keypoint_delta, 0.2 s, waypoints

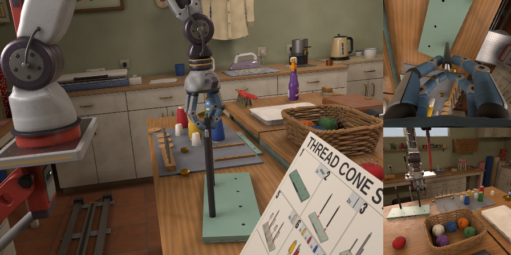R 17 258 950, 0 100 0, -93 0 -38, 13, tips 19 -14 147, 18 15 146, -18 7 145, -18 -7 144. Base. Camera 458, -2 27 96, 100 8 0

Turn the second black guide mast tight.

R498500498501500508497500494t500500499i500501500m500501500r500499500 B500500500
